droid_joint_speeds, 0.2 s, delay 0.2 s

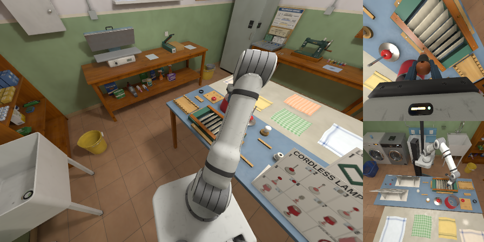R joints 43 39 81 0 61 -22, 517 -418 232, 0 0 -100, 36 93 0, 31. Torso joints 604. Base. Camera -3 126 772, 63 -21 -75, -32 -95 0

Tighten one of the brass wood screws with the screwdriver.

[0.01, 0.00, 0.00, 0.03, 0.01, 2.11, 0.99, 0.000, 0.000, 0.000, 0.00]
